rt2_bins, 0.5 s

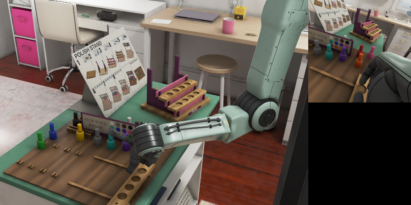R 469 -13 71, 31 -17 -93, -49 -87 0, 9, tips 22 36 129, 23 77 131, 8 52 89, -13 49 79. Base. Camera 480 900 803, -6 -87 -48, -100 6 2

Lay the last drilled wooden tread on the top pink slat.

0 135 150 113 128 131 128 234 128 128 128 128 128 128 128 128 128 128 128 128 128 128 128
